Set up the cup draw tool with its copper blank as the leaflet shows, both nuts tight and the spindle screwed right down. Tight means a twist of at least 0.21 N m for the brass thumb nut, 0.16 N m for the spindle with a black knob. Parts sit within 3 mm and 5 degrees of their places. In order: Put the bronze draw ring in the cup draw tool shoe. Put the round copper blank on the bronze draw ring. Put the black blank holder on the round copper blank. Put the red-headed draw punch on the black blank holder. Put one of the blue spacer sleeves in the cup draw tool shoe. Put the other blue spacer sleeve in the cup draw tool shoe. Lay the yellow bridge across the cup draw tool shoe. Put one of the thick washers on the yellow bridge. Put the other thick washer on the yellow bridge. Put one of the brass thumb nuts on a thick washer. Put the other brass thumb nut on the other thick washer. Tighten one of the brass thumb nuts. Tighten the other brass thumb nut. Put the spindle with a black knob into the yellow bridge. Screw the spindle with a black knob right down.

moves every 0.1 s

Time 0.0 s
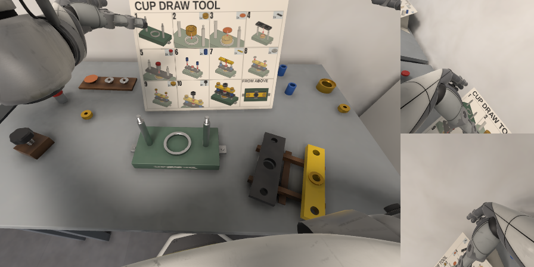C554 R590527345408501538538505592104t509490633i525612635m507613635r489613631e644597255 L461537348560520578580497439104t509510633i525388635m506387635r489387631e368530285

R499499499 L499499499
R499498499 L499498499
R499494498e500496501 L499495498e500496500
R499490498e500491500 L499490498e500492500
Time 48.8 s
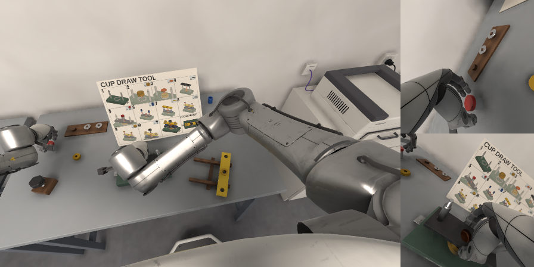C554 R443662329499600499483501599049t513518634i527584635m508584635r489547560e530591331 L330668356458591497507500400050t513482634i525417636m507417635r489456572e355576256

Rt502546483m498476492
Rt502546483
Rt502546483
Rt502546483
Rt502546483
Rt502546483
Rt502546483
R501496499t502546483
Rt502546483
Rt502546483
Rt502546483
R502499499t501529493i498485497m499485496 Lt501497500i500503500m500503500
Rt500505500i500497500m500497500 Lt501495500i500505500m500505500
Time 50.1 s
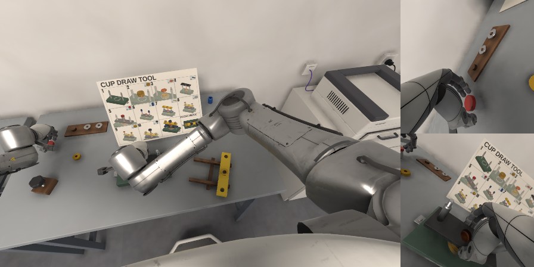C554 R443662329499600499483501599050t513518634i526584635m507584635r489547560e530591331 L330668356458591497507500400047t513481634i525418636m507418635r489456572e355576256

Rt500499500i500501500m500501500 Lt501495500i500506500m500505500
Lt501495500i500506500m500505500
Ri500501500 Lt501496500i500506500m500505500
Rt500500499m500501500 Lt501496500i500506500m500505500
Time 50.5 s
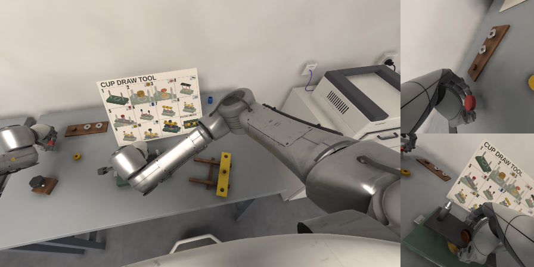C554 R443662329499600499483501599054t513516634i527586636m507586635r489547560e531591331 L330668356458591497507500400034t514475634i525426636m507425635r489456572e355576256

R501499499t500497500i500504500m500504500 Lt501496500i500506500m500505500
Rt499492500i500508500m500508500r500498504 Lt500501500i500501500m500505500
Rt499493500i499507500r500499505 Li500500499m500505500
Rt500497500i499503500m499503500r500499506 Lt501495499i500505499m500501499
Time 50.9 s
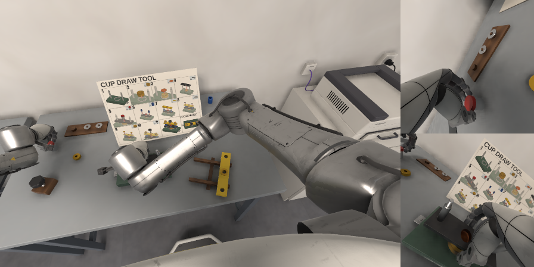C554 R442662329499600499483501599069t512509634i526593636m507594635r489546564e530591331 L330668356458591497507500400032t514476634i526427636m507430636r489456572e355576256

Rt500501500i499499500m499499500r500499506 Lt501485497i499509498m500503498r500500498
Ri500497500m500498500 Lt502481496i499510498m500506497r500500497
Rm500497500r500498504 Lt502483496r500500497
Rt500501500r500499502 Lt501483496i499510497r500500497
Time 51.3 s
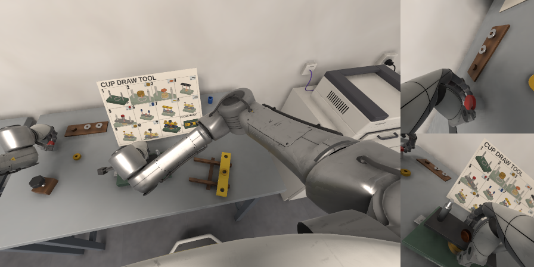C554 R442662329499600499483501599065t512510634i526591636m507591635r489544571e530591331 L330668356458591497507500400029t515473634i526428636m507430635r489456568e355576256

R502495499 Lt501483496m499506498r500500497
R502486499 Lt501484496r500500497
R505476501499499500500 L502495499t501483496r500500497
R512469504496498500500e515480513 L503485499t502483496r500499497
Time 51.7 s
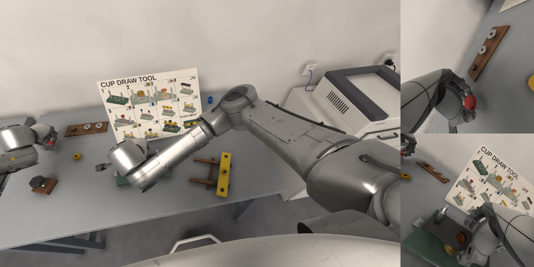C554 R443657329499600498482501598064t512511634i526591636m507591635r489543571e532589333 L330668356458591497507500400028t515473634i527428636m506430635r489456565e355575256

R523466508492496500500e529476518 L509477499500501500500t502482495i497511497m500506498r500499497
R535466514488495501500e546474520 L525474497500503500500t502480495i497513497m500507498r500499497
R543469520487493501500e556473518 L540478495500505500500t502478494i497514496m500508497r500499498
R544472526491493501500 L550482495500506500500t502478494
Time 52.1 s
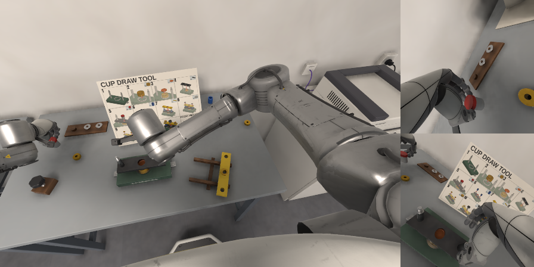C554 R456644334498599484475515596064t512511634i526591636m507591635r489543571e550578340 L339660355458591499503500400028t515473634i526428636m506431635r489455561e353569253

R542477531496494501500 L554487495500506500500t502478494i498514496m500507497r500498499
R539484537503496501500 L555489494500507500500t502478494
R536489540508496500500 L554489494500507500500t502478494e501497505
R535491541510496500500 L555489494499507500500t502478494
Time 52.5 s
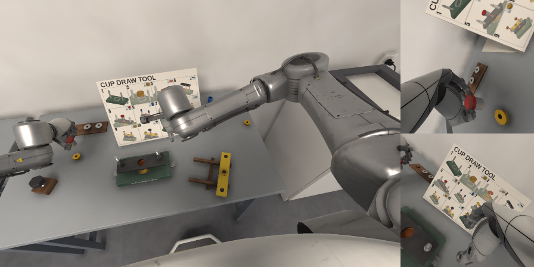C554 R473636352499599488467511594064t512511634i526591636m507591635r489543571e569571342 L364655353458591504492501400028t515473634i526428636m507431635r489453560e352568253

R535491541511497501500e535486497 L556488494499507500500t502478494
R536492541512497501500 L556488494500507499500t502478494
R537492541511496501500 L556488494500506499500t502478494
R538494540510496500500 L556489494500506500500t502478494
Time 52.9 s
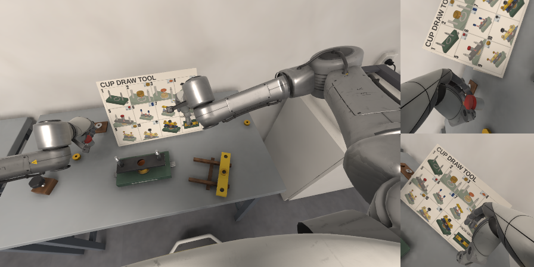C554 R487633370498600503462496592064t512511634i526591636m507591635r489543571e584566340 L387650351459591508482501402028t515473634i526428636m507431635r489453560e353568256

R540495539509496500500 L556489495499507500500t502478494e509505521
R542497536507496500500 L555488495499507500500t502478494e510505522
R544499534505495500500 L555488494500507500500t502478494e512508523
R545500532504495499500 L556489491500507500500t502478494e513510523
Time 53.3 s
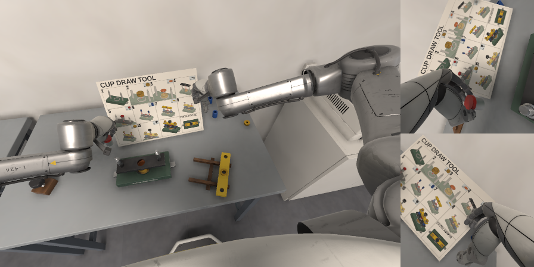C554 R505633386498599513456488589064t512511634i526591636m507591635r489543571e599563334 L409646349460591512472500404028t515473634i526428636m507431635r489453560e356572263

R545501533504494499500 L554490487500506500500t502478494e514511523
R542504535504494498500 L552492481500506500500t502478494e513512520
R535509538504493495500 L549494475500506500500t502478494e513514517
R522515543504492492500 L545496468499505500500t501478494e513516514
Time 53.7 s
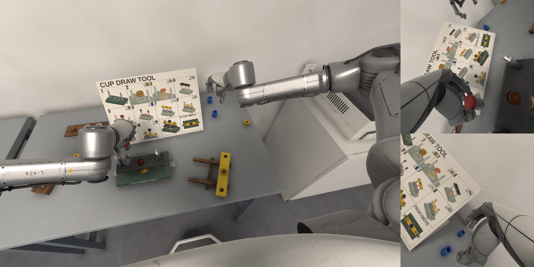C554 R520636402503598518446486583064t512511634i526591636m507591635r489543571e607560330 L430643340461590516464501407028t515473634i526428636m507431635r489453560e361577271

R508521545504491489500 L539500466499504500500t501478494i497515496e513519511
R496525545504491487500 L531505470500503500500t501478494e512520508
R488528545505492486500 L523510476500502500500t501478494e511519506
R485528544505492486500 L512512486t501478494
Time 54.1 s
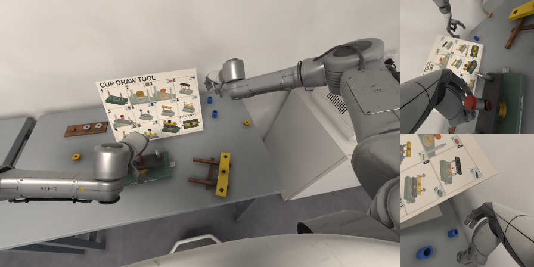C554 R520647422518596524434494575064t512511634i526591636m507591635r489543571e592561337 L442646329461591517461501408028t515473634i526428636m507431635r489453560e367585274

R486528540505492487500 L504511494499501500500t501478494
R488527532504493489500e443519510 Lt501478494m500506498
R491525521503495492500e453521505 Lt501478494
R494519510e470520500 L501498499t501478494
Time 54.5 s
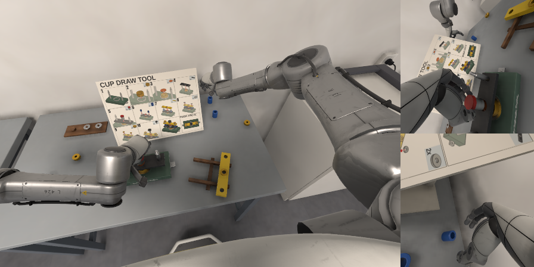C554 R517658435529591529427501569064t512511634i526591636m507591635r489543571e571568342 L443649328461591517460500408028t515473634i526428636m507431635r489453560e368587274

R498513501e485517498 Lt501478494
R500506498e492510498 Lt501478494
Re494505499 Lt501478494i498515495
Lt501478494
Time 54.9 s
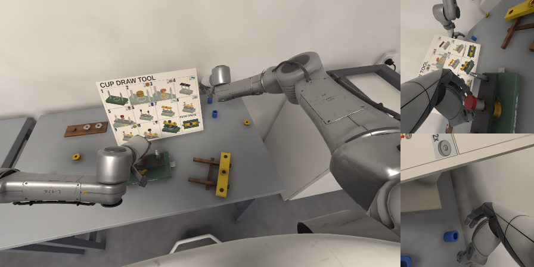C554 R516661435529591530427500569064t512511634i526591636m507591635r489543571e568572341 L443649329461591517460500408028t515473634i526428636m507431635r489453560e368587274

Lt501478494
Lt501478494
Lt501478494
Lt501478494
Lt501478494
R501499498 Lt501478494
Lt501478494
Lt501478494
Lt501478494
R500499497 L500499499t501478494
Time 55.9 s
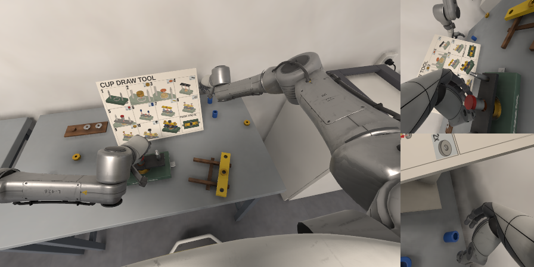C554 R516661435529591530427500569064t512511634i526591636m507591635r489543571e568572341 L443649329461591517460500408028t515473634i526428636m507431635r489453560e368587274

Lt501478494
R500499498 L500499499t501478494
Lt500478494
Lt500478494
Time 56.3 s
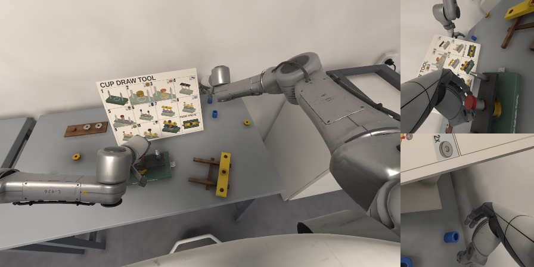C554 R516662435529591530427500569064t512511634i526591636m507591635r489543571e568572341 L443649329461591517460500408028t515473634i526428636m507431635r489453560e368587274

R501499498t500501500m500499500 Lt500478494
R501505498t501505500i500496500m500495500 L500499499500500499500t500478494
R500513499t501508500i500493500m500492500 L499499500499500497500t500478494
R500517499t501505500i500490500m500495500 L497499501499500496500t500478494
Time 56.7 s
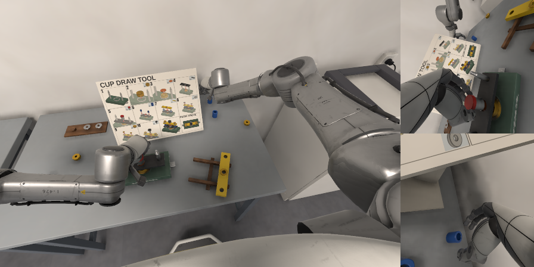C554 R516664435529591530427500569055t513515634i526587636m507586636r489543571e566575341 L442649329463591516460500408028t515473634i526428636m507431635r489453560e367587273

R500516498t501504500i500495500m500495500 L497499501499500496500t500478494
R501514498501500500500t501503500i500496500m500496500 L498501500t500478494
R501511498t501503500 L499504499499500498500t500478494
R501507497t500501500i500498500 L501507499t500478494
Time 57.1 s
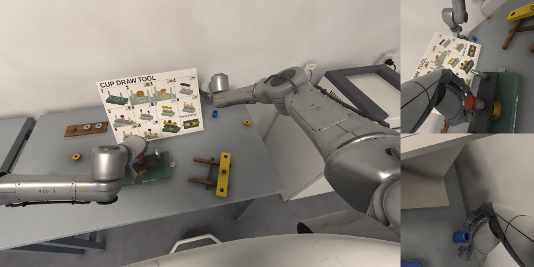C554 R516671435529591530427500569044t514520634i526580636m507580636r489543571e563581339 L441651330467593514460500408028t515473634i526428636m507431635r489453560e365586271

Rt500507499i499496499m500496499r500500499 L501510499t500478494
Rt500501500i500500499m500500499r500500501 L501510498t500478494
Ri500501500m500501500r500500501 L500509499t500478494
Rt500498501 L501505499t500478494
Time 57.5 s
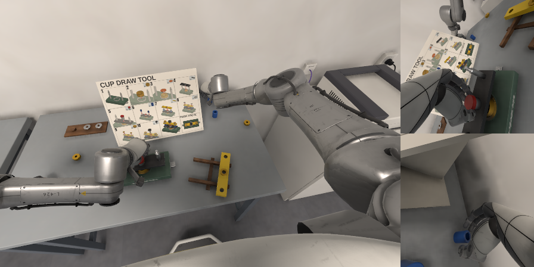C554 R516671435529591530427500569041t514522634i526579635m507580635r489543572e563581339 L441656330467593514460500408028t515473634i526428636m507431635r489453560e366589270

Lt500478494
Lt500478494m500505498
Lt500478494
Lt500478494
Lt500478494
Lt500478494
Lt500478494
Lt500478494
R501499498 Lt500478494
Rt500502500i500499500m500499500 L500500499t500481495i498513496m500504499
Rt501506500i500495500m500496500 Lt500492499i499505499m500502500
Rt501506500m500495500 Lt500501500i500499500m500499500
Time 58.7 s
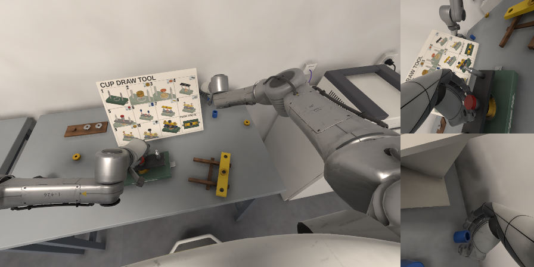C554 R516672435529591530427500569035t514525634i526576635m507577635r489544572e563582339 L441656330467593515460500408029t515474634i526428636m507430635r489453560e366589270

Rt501505500i500495500m500495500
Rt501505500i500495500m500495500
Rt501504500i500495500m500495500 Lt500501500i500499500m500499500
Rt500499500i500495500m500495500 Lt500502500i500498500m500497500
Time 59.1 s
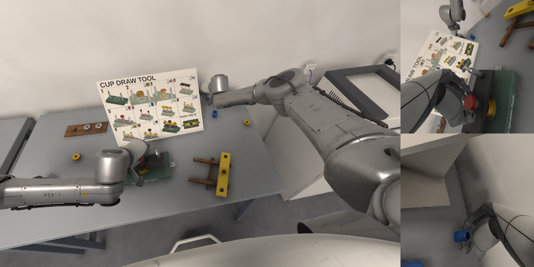C554 R516672435529591530427500569025t515530635i526571636m507571635r489544572e563582339 L441656330467593514460500408033t514476634i526426636m507429635r489453560e366589270

Rt500499500i500497500m500495500 Lt499505500i500493500m500492500r500501502
Ri500500499m500495500 Lt499505500i500493500m500491500r500503506
Ri500501500m500495500 Lt500502500r500503507
Rm500498500 Lr500502507
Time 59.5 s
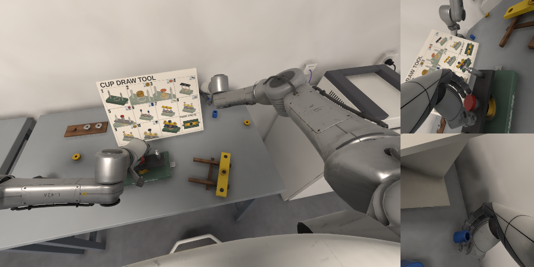C554 R516672435529591530427500569024t515528635i526570635m507566636r489544572e563582339 L441656330467593514460500408045t514480634i526419636m507420635r489456567e366589270

Rt501507499i499497500m500498499r500500499 Lr500501505
Rt501511498i499495499m500497498r500500497 Li499501499r500500503
Rt501510498
Rt501510498i500495499m500496498r500500497
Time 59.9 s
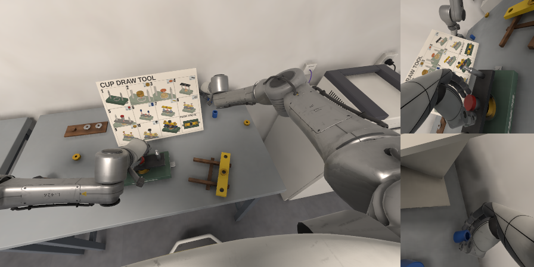C554 R516672435529591530427500569021t515530634i525569636m507566635r489544569e563582339 L441656330467593514460500408044t514480634i525420635m507419635r489456571e366589270

Rt501511497i499494498m500495498r500500497 L501491499
Rt501512496m500494497r500500497 L500479500e497486506
Rt501512497r500500497 L495470504501499500500e494478506
Rt501512497r500501497 L488466511501498500500
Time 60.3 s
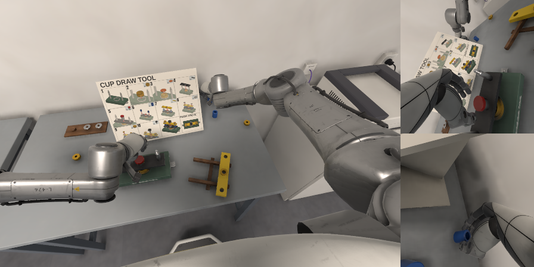C554 R516672435529591530427500569021t515530634i525569635m507566635r489544565e563582339 L440647331467593515461501408044t514480634i525420635m507419635r489456571e364584271

Rt501512497m499495498r500501497 L478465519502497499500
Rt501512497r500501497 L468467525502496498500
R500490498t501512497 L459471522503495497500
R501479498t500512497r500501498 L452476514505493497500e480470472
